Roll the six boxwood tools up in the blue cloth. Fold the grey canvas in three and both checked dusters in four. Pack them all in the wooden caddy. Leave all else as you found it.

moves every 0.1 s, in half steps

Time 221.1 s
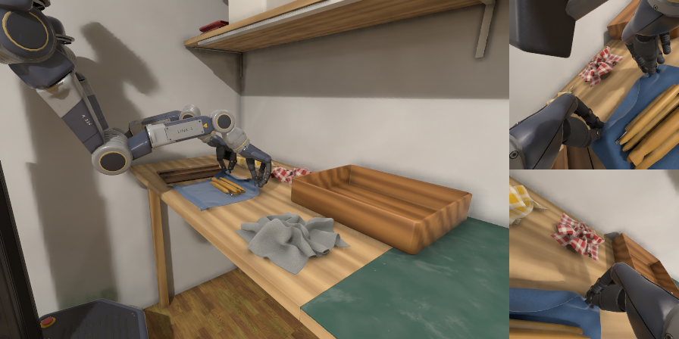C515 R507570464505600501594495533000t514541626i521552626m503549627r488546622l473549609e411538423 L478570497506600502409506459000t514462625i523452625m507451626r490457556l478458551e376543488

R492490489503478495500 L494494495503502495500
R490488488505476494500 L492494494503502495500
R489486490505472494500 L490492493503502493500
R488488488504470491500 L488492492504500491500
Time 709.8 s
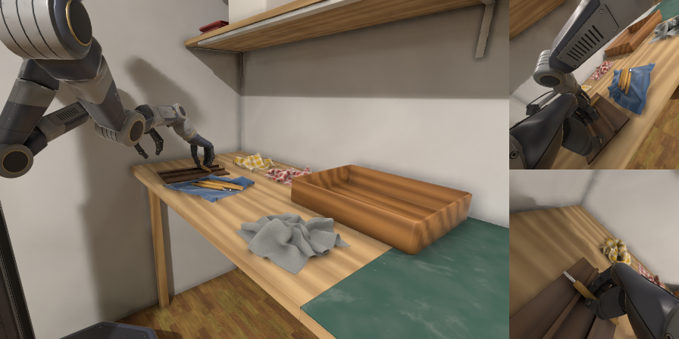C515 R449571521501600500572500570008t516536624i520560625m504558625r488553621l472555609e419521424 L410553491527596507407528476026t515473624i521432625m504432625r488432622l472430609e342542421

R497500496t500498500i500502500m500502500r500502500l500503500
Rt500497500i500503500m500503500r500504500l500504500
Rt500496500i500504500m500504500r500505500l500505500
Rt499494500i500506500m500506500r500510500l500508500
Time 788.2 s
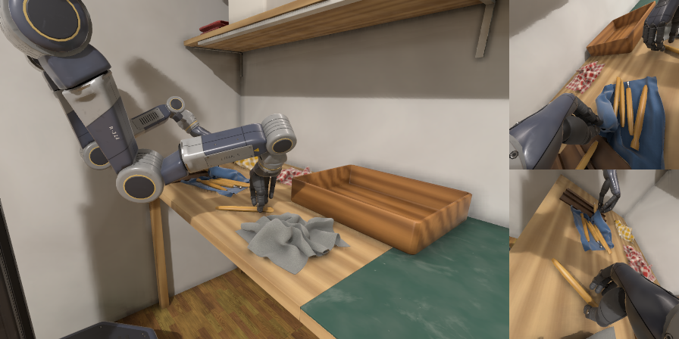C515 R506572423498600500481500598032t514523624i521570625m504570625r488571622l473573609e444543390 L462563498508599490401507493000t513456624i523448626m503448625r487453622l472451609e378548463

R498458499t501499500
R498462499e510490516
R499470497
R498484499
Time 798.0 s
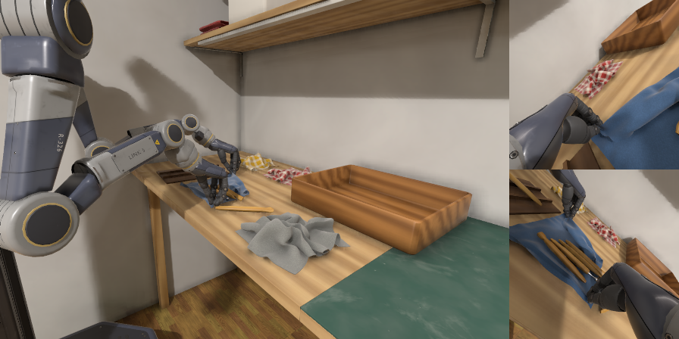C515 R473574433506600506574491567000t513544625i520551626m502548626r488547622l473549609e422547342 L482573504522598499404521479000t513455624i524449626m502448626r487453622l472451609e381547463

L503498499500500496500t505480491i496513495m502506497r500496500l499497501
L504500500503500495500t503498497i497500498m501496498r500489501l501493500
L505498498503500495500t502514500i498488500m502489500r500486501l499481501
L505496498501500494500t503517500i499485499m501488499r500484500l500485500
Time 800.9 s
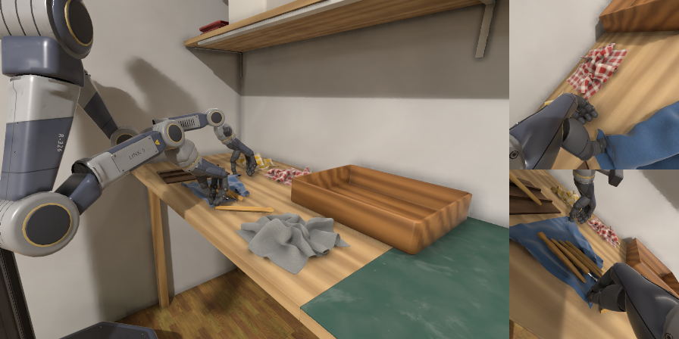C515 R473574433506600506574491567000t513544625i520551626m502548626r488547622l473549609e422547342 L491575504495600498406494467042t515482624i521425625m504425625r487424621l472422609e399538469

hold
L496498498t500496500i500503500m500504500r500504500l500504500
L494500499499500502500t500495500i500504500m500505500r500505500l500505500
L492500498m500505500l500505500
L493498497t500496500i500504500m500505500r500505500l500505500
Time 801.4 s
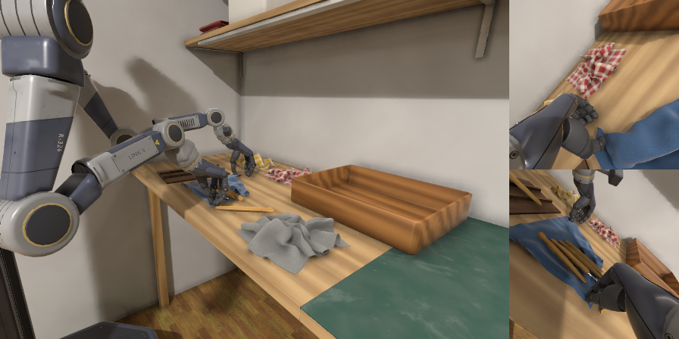C515 R473574433506600506574491567000t513544625i520551626m502548626r488547622l473549609e422547342 L491575503494600497406493467034t515478624i521428625m504429625r487429621l472427609e399538469

L493498497501500503500t500497500i500504500m500505500r500505500l500505500
L493498497t500497500i500504500m500505500l500505500
L495498497499500502500t499497500i500504500m500505500r500505500l500505500
L492500498498500504500t499497500i500504500m500505500r500505500l500505500
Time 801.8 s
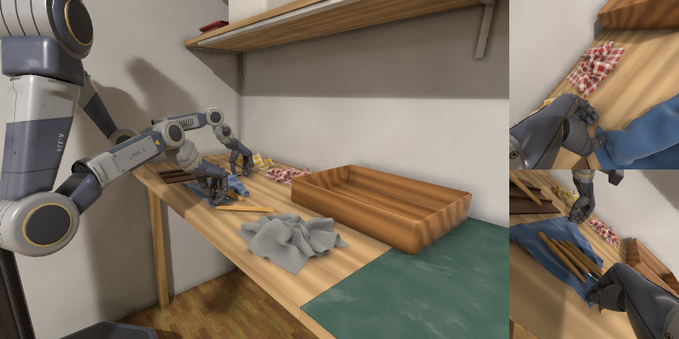C515 R473574433506600506574491567000t513544625i520551626m502548626r488547622l473549609e422547342 L490575503492600497406492467026t515475624i521433625m504435625r487434621l472433609e398538468

L492498498498500504500t500497500i500504500m500505500l500505500
L495498497498500504500t500496500i500504500m500505500r500505500l500505500
L495498497498500504500t500496500i500504500m500505500r500505500l500505500
L493498497499500506500t500496500i500504500m500505500r500505500l500505500
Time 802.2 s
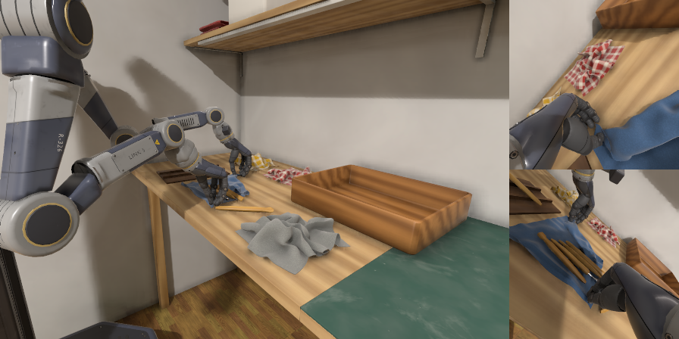C515 R473574433506600506574491567000t513544625i520551626m502548626r488547622l473549609e422547342 L488575502489599496406489467016t515470624i521438625m504441625r487440621l472439609e399538469

L492498498499500502500t500496500i500504500m500505500r500505500l500505500
L493498497t500496500i500504500m500505500r500505500l500505500
L492500498501500498500t500496500i500504500m500505500r500505500l501505500
L495498497t500496500i500504500m500505500r500505500l501505500
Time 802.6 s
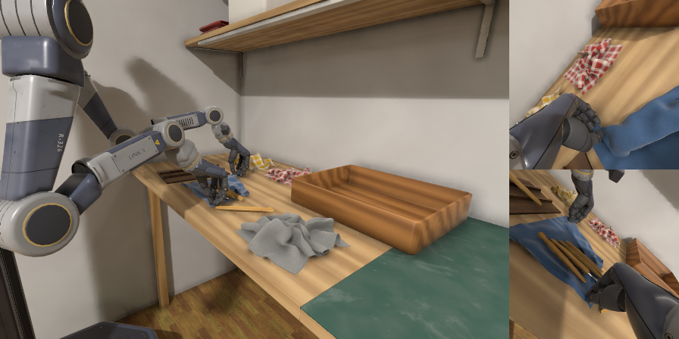C515 R473574433506600506574491567000t513544625i520551626m502548626r488547622l473549609e422547342 L487575502489599496406488467006t515466624i521442625m504447626r487446622l472445609e398538468

L496498498501500498500t500496500i500504500m500506500r500505500l500505500
Lt500496500i500505500r500505500l500504500
Lt500495500i500505500
Lt500495500i500505500
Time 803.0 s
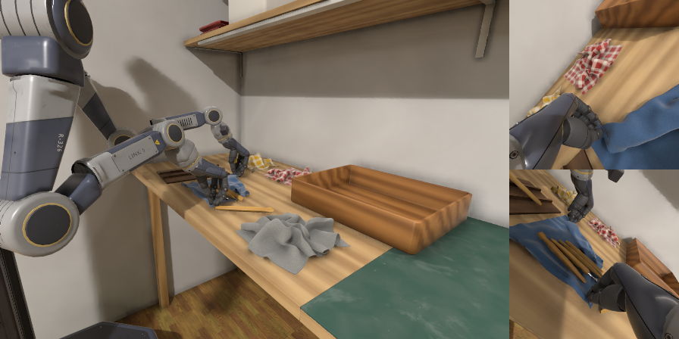C515 R473574433506600506574491567000t513544625i520551626m502548626r488547622l473549609e422547342 L487575502489599496406489467000t515462625i521447626m504452626r487452622l472450609e398539468

Lt500494500i500505499
Lt500493499i500506498
Lt500494499i500503499m500502499
L500496500501500498500t501484494i499509497m501505497
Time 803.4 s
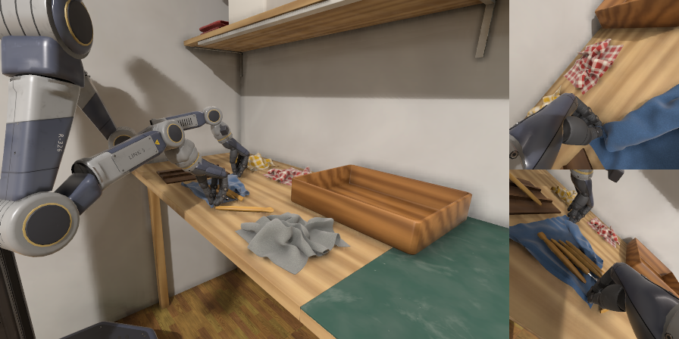C515 R473574433506600506574491567000t513544625i520551626m502548626r488547622l473549609e422547342 L487575502490599496406489467000t515461626i521448626m504451626r487453622l472451609e398539468

L499490502503500495500t502474489i498515494m501508495
L498484504503500493500t503468485i498519492m501510495
L497478505503500490500
L497478505503500488500
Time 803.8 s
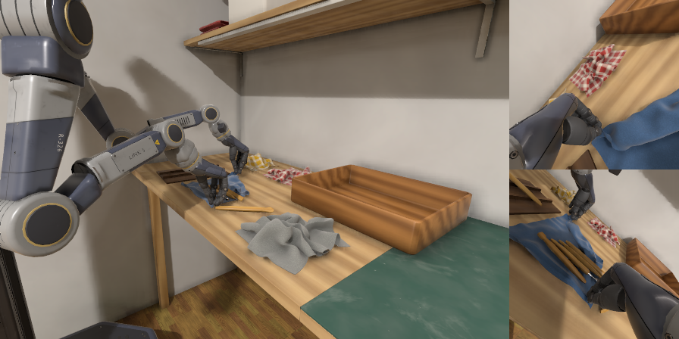C515 R473574433506600506574491567000t513544625i520551626m502548626r488547622l473549609e422547342 L487571503496600498406496467000t514459625i520448626m502453626r487453622l472451609e396540468

L498482504503500490500
L499488502503500495500
L499492502502500496500
hold
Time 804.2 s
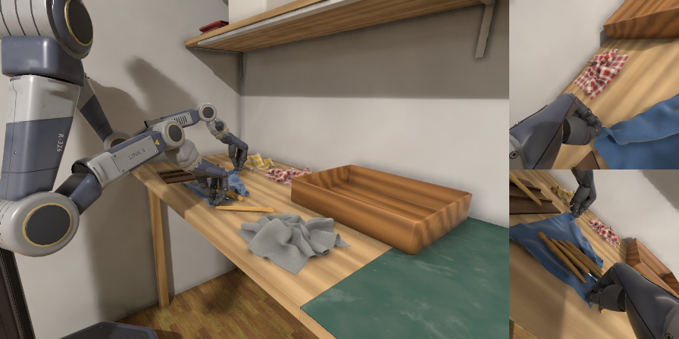C515 R473574433506600506574491567000t513544625i520551626m502548626r488547622l473549609e422547342 L487569504500600500406500467000t513458625i521448626m502453626r487453622l472451609e394541467

hold
L498500499
hold
hold
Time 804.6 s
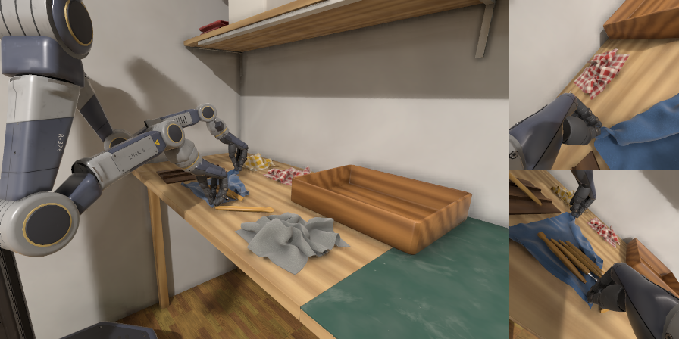C515 R473574433506600506574491567000t513544625i520551626m502548626r488547622l473549609e422547342 L487569504500600500406500467000t513458625i521449626m502453626r487453622l472451609e394541467

L498500499
hold
hold
Lm503508495
hold
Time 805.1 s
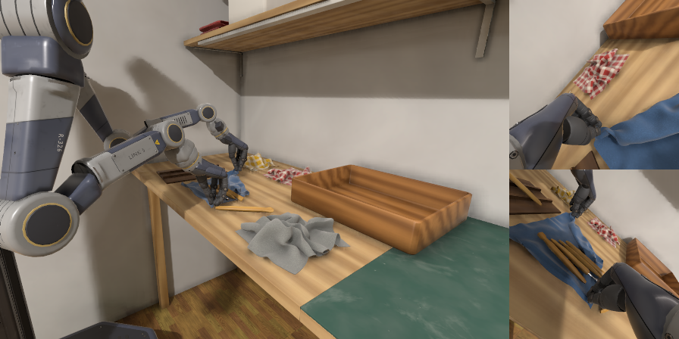C515 R473574433506600506574491567000t513544625i520551626m502548626r488547622l473549609e422547342 L487569504500600500406500467000t513458625i521448626m503453626r487453622l472451609e394541467

hold
hold
hold
L499494502503498495500
L499488506503498488500
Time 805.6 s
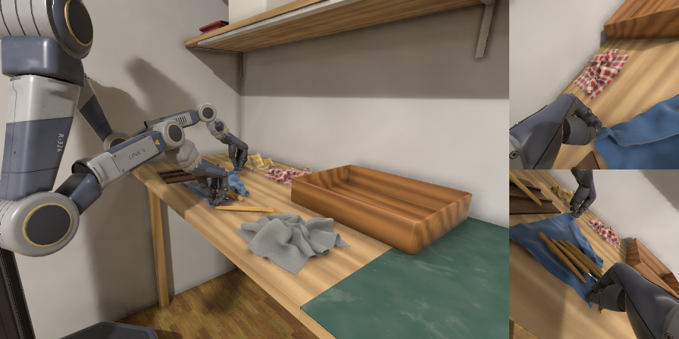C515 R473574433506600506574491567000t513544625i520551626m502548626r488547622l473549609e422547342 L487569504501600501406502467000t514458625i521448626m506452627r487453622l472451609e394541467

L501486507505496485500
L503484508506496483500
L505484509507496481500
L502486510507496481500
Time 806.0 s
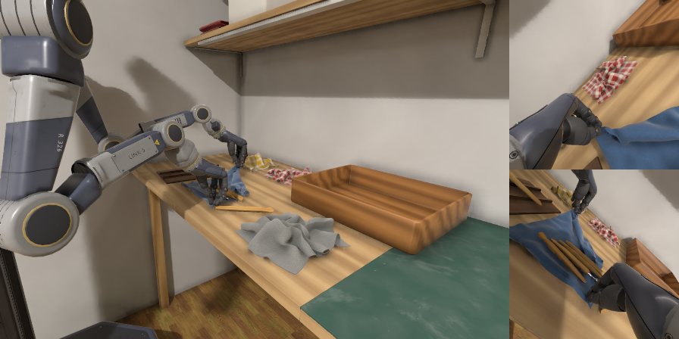C515 R473574433506600506574491567000t513544625i520551626m502548626r488547622l473549609e422547342 L489566506514599505408515465000t514459625i521448626m506452626r487453622l472451609e390543465

L501486507507496486500
L500490504505496489500
L502494501
hold
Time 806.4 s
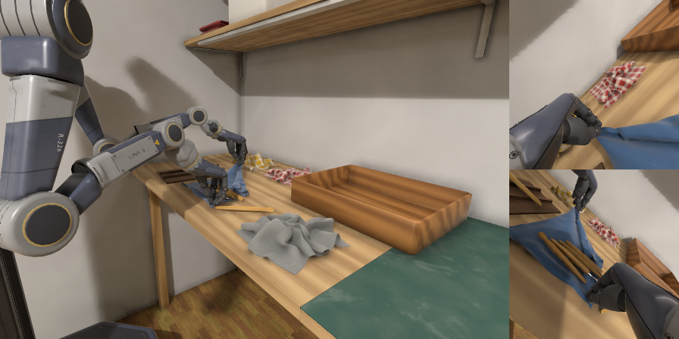C515 R473574433506600506574491567000t513544625i520551626m502548626r488547622l473549609e422547342 L490564508522597509410524463000t514459625i521448626m506452626r487453622l472451609e388545464

hold
hold
hold
R498500499 L497506501501500498500
R498500499497500501500 L499516502
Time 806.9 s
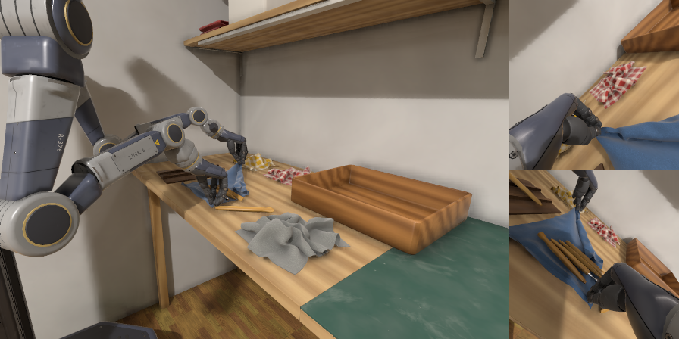C515 R473574433506600506574491567000t513544625i520551626m502548626r488547622l473549609e422547342 L490564508522597509410524463000t514459625i521448626m506452626r487453622l472451609e387545464

R498502499 L500522504502500496500
R500504500499502502500 L502524505
R498504499499502502500 L502526505499500497500
R498502499497500501500 L502524505502500496500
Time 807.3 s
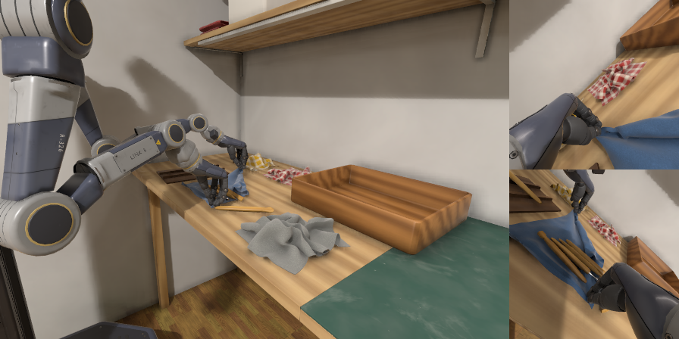C515 R473575433505600505574493566000t513544625i520551626m502548626r488547622l473549609e422547344 L490570509524597509411526463000t514459625i521448626m506452626r487453622l472451609e386545463

R498502499 L500520504
R498504499499500502500 L499516502501500498500
L499508502
hold
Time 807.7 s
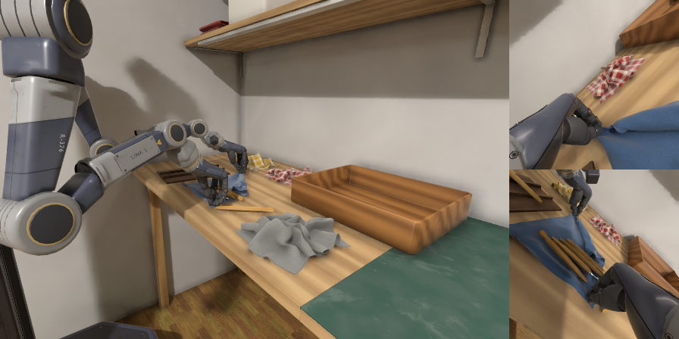C515 R473575433504600504574494567000t513544625i520551626m502548626r488547622l473549609e422548344 L491574510525596510411527464000t514459625i521448626m506452626r487453622l472451609e385545463

hold
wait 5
Rt505528488i500485494m503494496r500502500l499502500 L501498498
R499502497t503509495i501498498m502503498r499509501l498509501
R499502497499500502500t501488499i500512500m501518501r499515501l499516501 L498498499
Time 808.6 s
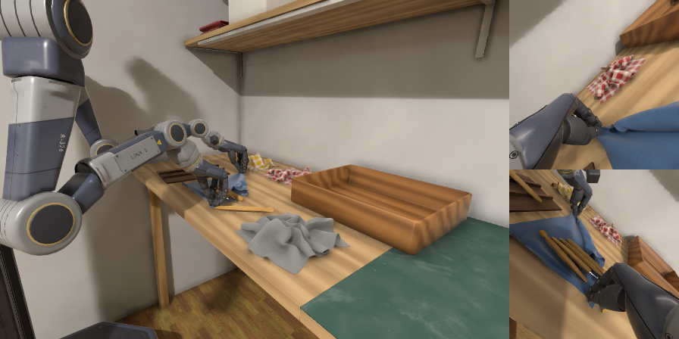C515 R473575433504600504574494567000t513548624i523550626m504547625r487549622l472552610e422548344 L491573510525596510411527464000t514459625i521448626m506452626r487453622l472451609e386545463

R496500498t502479501i499517501m499521501r500517500l500517500
R496502498497500501500t502481501i498518499m500519502
Rt500486501i499515499m501512500r501508499l501506499
R496502498t500489500i498510498m501507499r500506500l501505499
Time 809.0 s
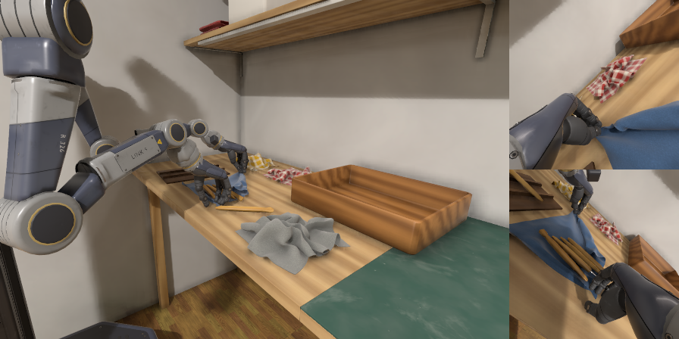C515 R473575433503600503574496567024t515530624i521570625m504569626r487566622l472568610e422548345 L491573510525596510411527464000t514459625i521448626m506452626r487453622l472451609e385545463

R497502496499500502500t499490500i500501500r500504500
R497502496i500497501m500500499
R496500498t499493500i501496501m500498500
Ri500497501m500497501
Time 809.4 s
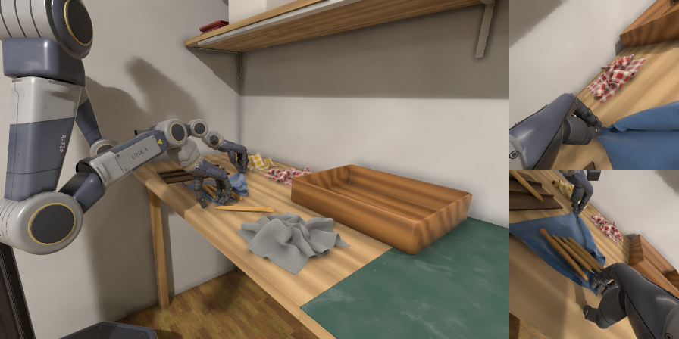C515 R473575432502600502574497567034t515523624i521571625m504572625r487570622l473572609e422548345 L491573510525596510411527464000t514459625i521448626m506452626r487453622l472451609e385545463

R496500498t500497501
Rt500499501i500498500
Rt500503501
R498502499
Rt501504500i500501500
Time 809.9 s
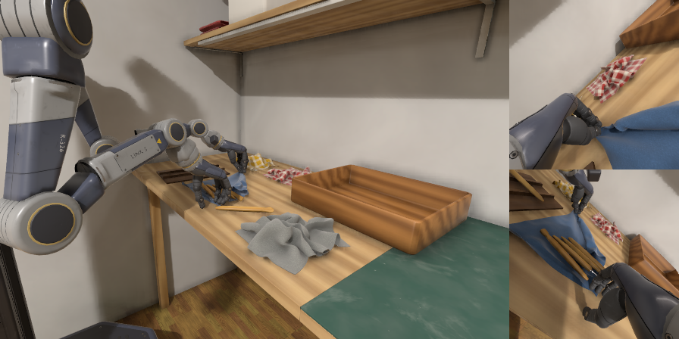C515 R472575432502600502574497567033t514521625i521568626m504569626r487570622l473572609e422548345 L491573510525596510411527464000t514459625i521448626m506452626r487453622l472451609e385545463

R500500500t501504500
R500488500500500500500t501505500
R500474500m499500500
R498466499500500500500t500501500
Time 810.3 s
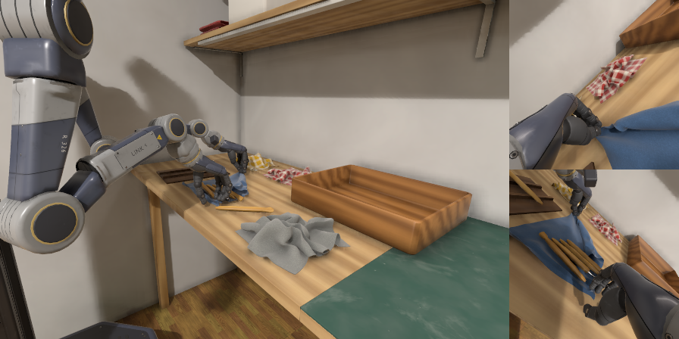C515 R473571432502600502574497567029t515525625i521569626m504569626r487570622l473572609e422548346 L491573510525596510411527464000t514459625i521448626m506452626r487453622l472451609e386545463

R500464500
R509466509500494500500t500499500
R522472519500488500500m501500500
R540476533499482502500
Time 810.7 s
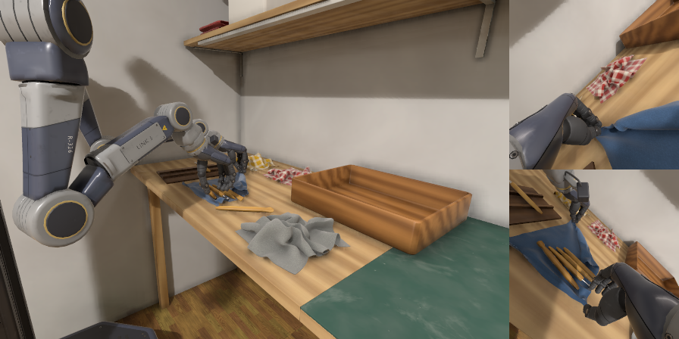C515 R476565435502600502570498571030t515525625i521569626m504569626r487570622l473572609e421550354 L491573510525596510411527464000t514459625i521448626m506452626r487453622l472451609e385545463

R553478546497476501500
R560478551497472501500
R559480549497472501500e517484621
R551484542500476500500e521480599
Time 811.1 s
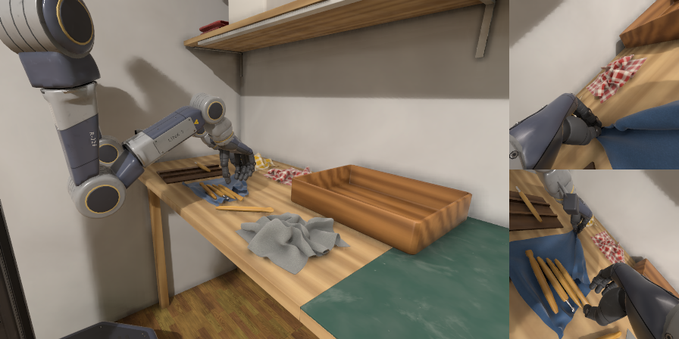C515 R488561445500600500556500583030t515525625i521569626m504569626r487570622l473572609e423549381 L491573510525596510411527464000t514459625i521448626m506452626r487453622l472451609e385545463

R535488533501480498500
R522492515
hold
R498498499500500500500
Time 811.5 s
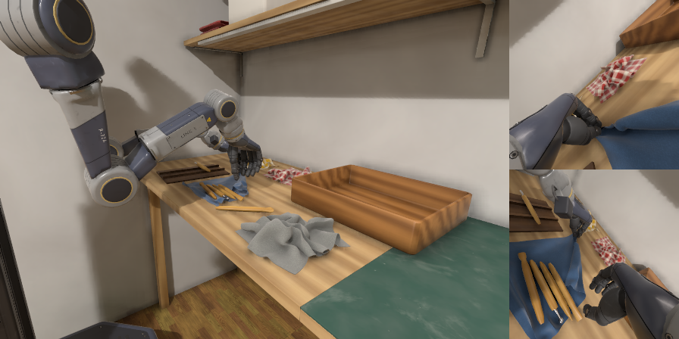C515 R493559450500600500549500587030t515525625i521569626m504569626r487570622l473572609e427546389 L491573510525596510411527464000t514459625i521448626m506452626r487453622l472451609e385546463

hold
hold
R494502513506504496500t500497500i500503500m500503500r500503500l500503500
R489504528512508493500t500493500i500507500m500507500r500507500l500507500
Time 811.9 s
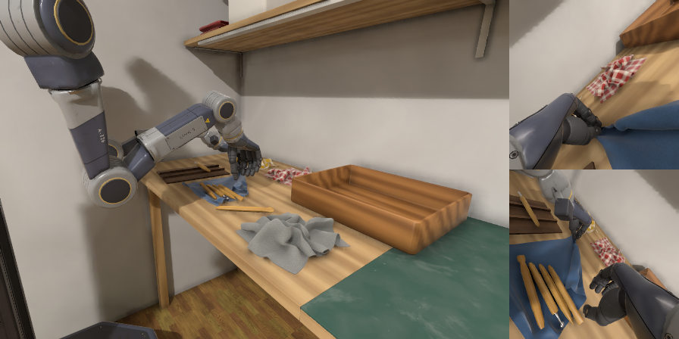C515 R492560452502600503550497586033t515523625i521571626m504571626r487571622l473573609e426546389 L491573510525596510411527464000t514459625i521448626m506452626r487453622l472451609e385546463

R485506540519512489500
R484506548522516486500
R482508551521516484500
R484510552521516484500
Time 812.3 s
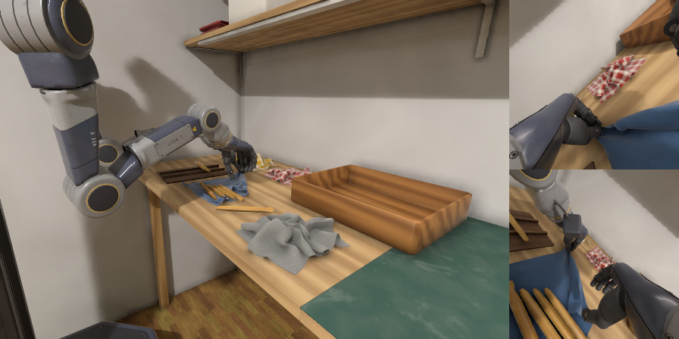C515 R490561463513598517558478578043t515518625i521576626m504576626r487577622l473579609e422549381 L491573510525596510411527464000t514459625i521448626m506452626r487453622l472451609e385546463

R483512549520514485500
R483512543518512486500
R489512532514510489500
R492512521510506494500
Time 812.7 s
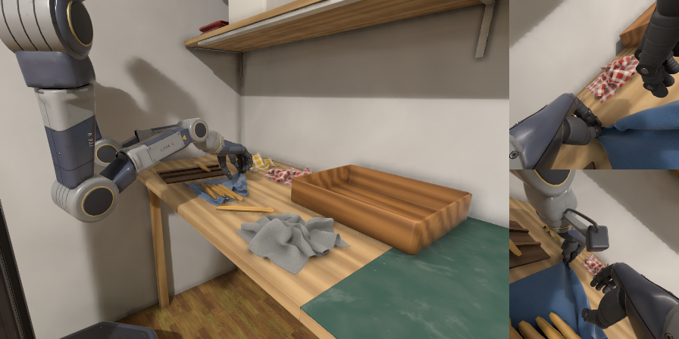C515 R487564472524593527562464570044t515518625i521576626m504576626r487577622l473579609e420549377 L491573510525596510411527464000t514459625i521448626m506452626r487453622l472451609e385546463

R494516508504502495500
R497520501
R499524497
R499526497
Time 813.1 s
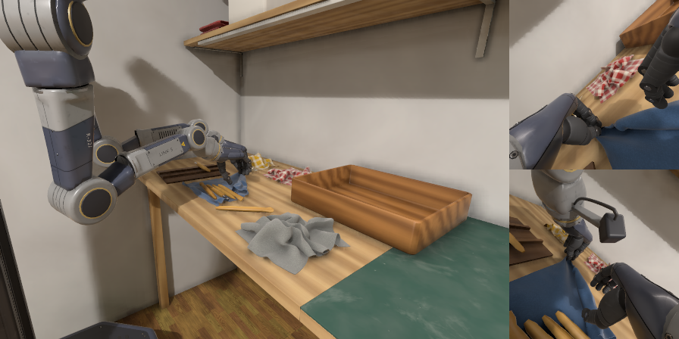C515 R487568473525593528562462569044t515518625i521576626m504576626r487577622l473579609e420550375 L491573510525596510411527464000t514459625i521448626m506452626r487453622l472451609e385546463

R498522499
R498518499
hold
R499502497
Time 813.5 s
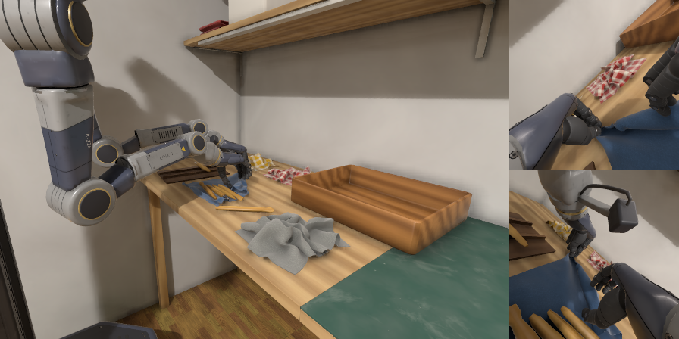C515 R487572473525593528562462569044t515518625i521576626m504576626r487577622l473579609e420550374 L491573510525596510411527464000t514459625i521448626m506452626r487453622l472451609e385546463

hold
hold
R507500499
R513500500t500499500
R519500498
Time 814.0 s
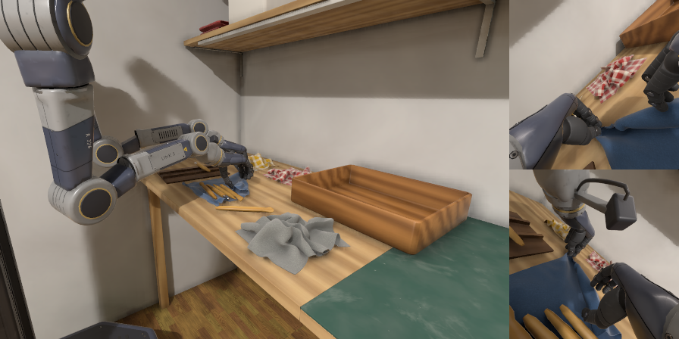C515 R489572473525593528562462569043t516518625i521576626m504576626r487577622l473579609e420550374 L491573510525596510411527464000t514459625i521448626m506452626r487453622l472451609e385546463

R523498498t499498499
R525498499
R525500499
R526500497t500501500
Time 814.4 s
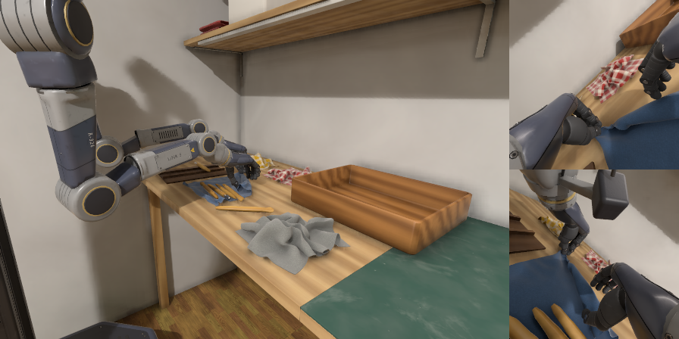C515 R495572473525593528562463569045t515517624i521576626m504576626r487577622l473579609e421549378 L491573510525596510411527464000t514459625i521448626m506452626r487453622l472451609e385546463

R528498498
R527498500
R525498499
R525498499
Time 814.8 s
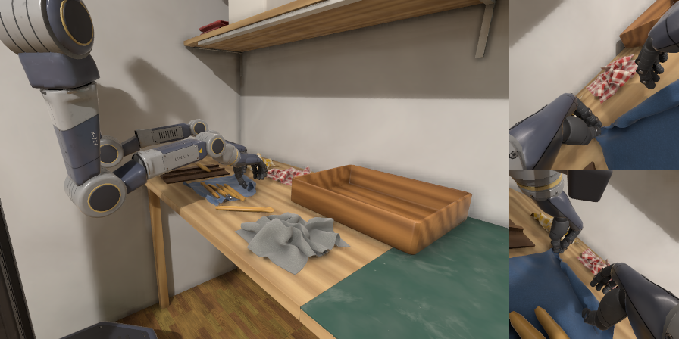C515 R501572473525593528562463569044t515518624i521576626m504576626r487577622l473579609e423549381 L491573510525596510411527464000t514459625i521448626m506452626r487453622l472451609e385546463

R525498499
R524498501
R526498501
R526500501e506492525
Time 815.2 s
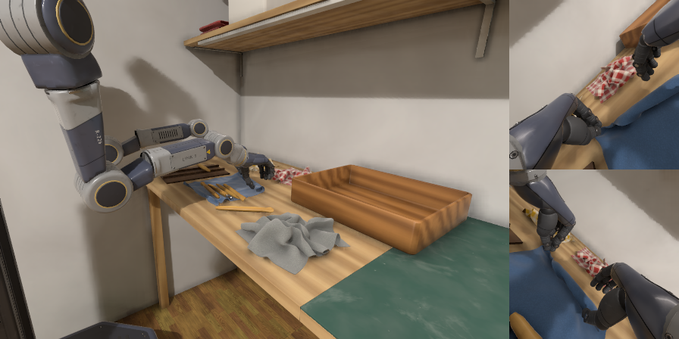C515 R507572473525593528562463569044t515518624i521576626m504576626r487577622l473579609e425548385 L491573510525596510411527464000t514459625i521448626m506452626r487453622l472451609e385546463

R523498502
R518498500
R514498498
hold
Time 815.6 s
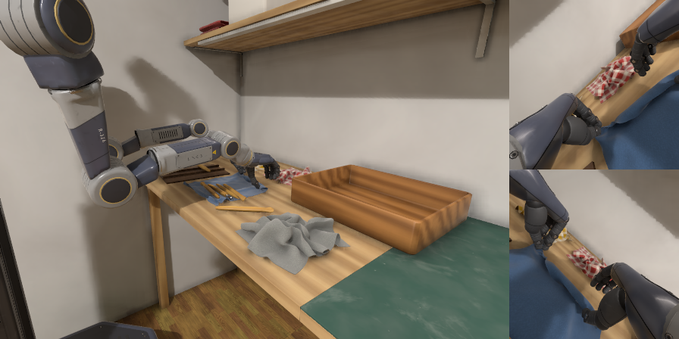C515 R511572474525593528562463569044t515518624i521576626m504576626r487577622l473579609e426546389 L491573510525596510411527464000t514459625i521448626m506452626r487453622l472451609e385546463

hold
hold
R505498503
R511498505
R516498508
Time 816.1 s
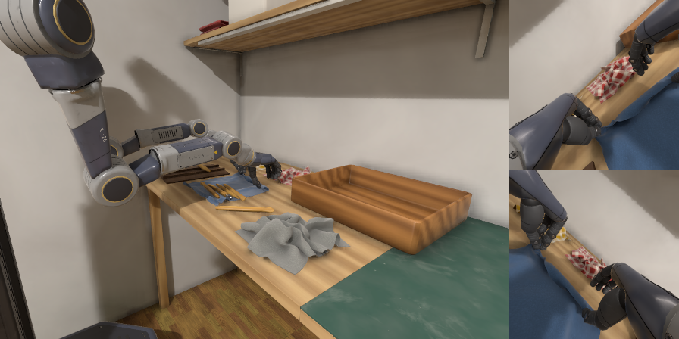C515 R512572474525593528562462569044t515518624i521576626m504576626r487577622l473579609e427546390 L491573510525596510411527464000t514459625i521448626m506452626r487453622l472451609e385546463

R518498509
R519498507
R519498507
R515498505
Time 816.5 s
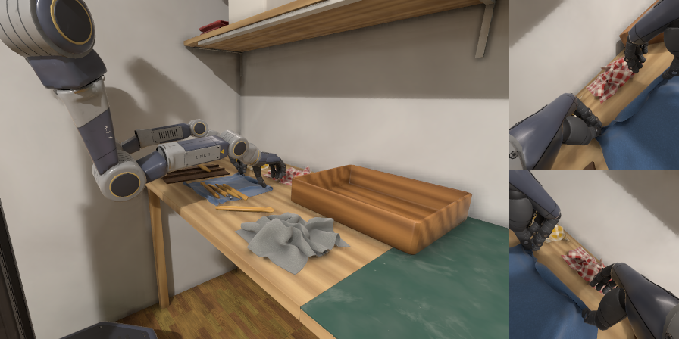C515 R517572476525593528562463569044t515518624i521576626m504576626r487577622l473579609e430544394 L491573510525596510411527464000t514459625i521448626m506452626r487453622l472451609e385546463

R511498505
hold
hold
hold
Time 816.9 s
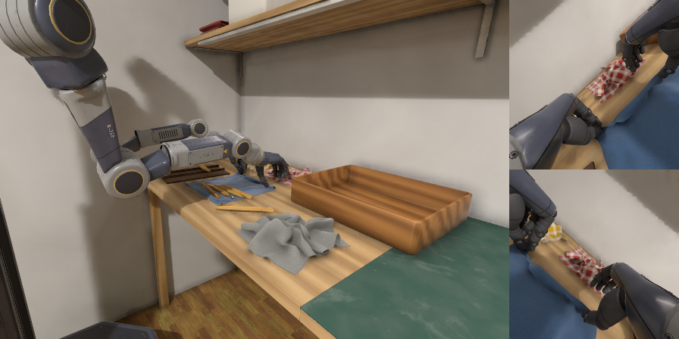C515 R518572477525593528562463569044t515518624i521576626m504576626r487577622l473579609e431544395 L491573510525596510411527464000t514459625i521448626m506452626r487453622l472451609e385546463

R497494496497502501500
R495490493496502505500
R494486490495500506500
R495486488492498507500i500499500m500499500r500497500l500497500
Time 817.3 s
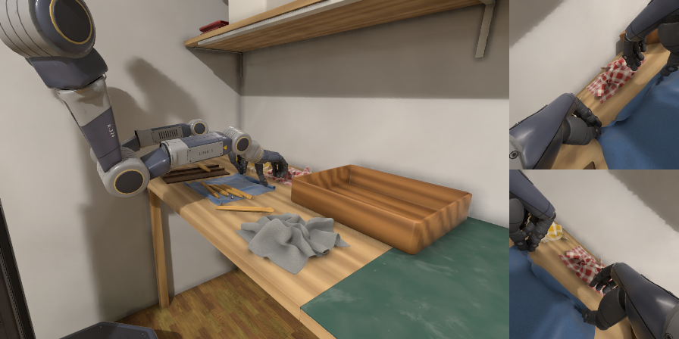C515 R517571476523594525563466570044t515518624i521576626m504576626r487577622l473579609e431543396 L491573510525596510411527464000t514459625i521448626m506452626r487453622l472451609e385546463

R499484484488500510500t500504500i500497499m500498499r500493500l500493500
R504484478485500513500t500502501i500498500r500499500l500499500
R511484472483500516500t500504500i500497500r500496500l500496500
R512484470481500515500t500499500i500500501r500503500l500503500
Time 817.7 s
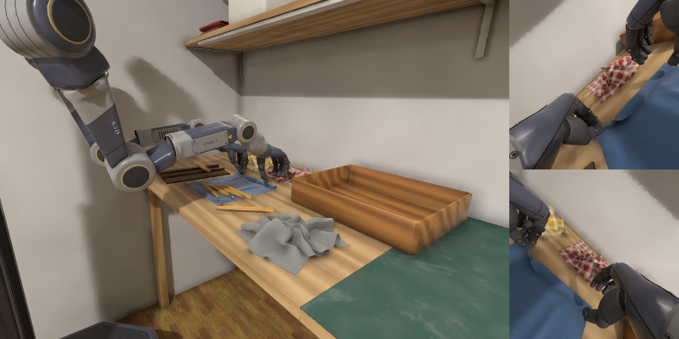C515 R518568471513598515565480573039t515520625i521574625m504574625r487573622l473575609e434541400 L491573510525596510411527464000t514459625i521448626m506452626r487453622l472451609e385546463

R511486472484500514500t500499500
R509488478488500512500i500501500
R504492487492500507500
hold
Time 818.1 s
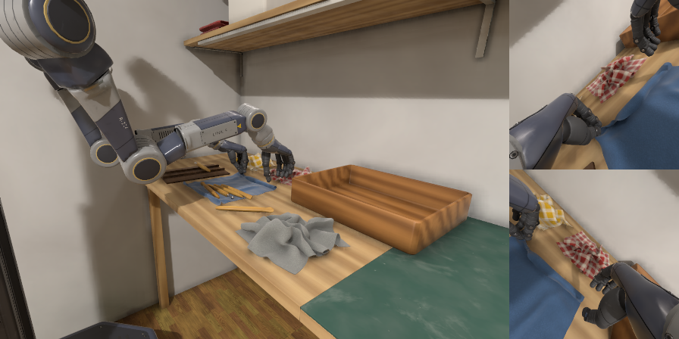C515 R520566466505600506567492574040t515519625i521574626m504574625r487575622l473577609e438538404 L491573510525596510411527464000t514459625i521448626m506452626r487453622l472451609e385546463

hold
hold
hold
R476500495500502500500t500496500i500504500m500504501r500504500l500504500
R450502489497504501500t500491500i500509500m500509501r500509500l500509500
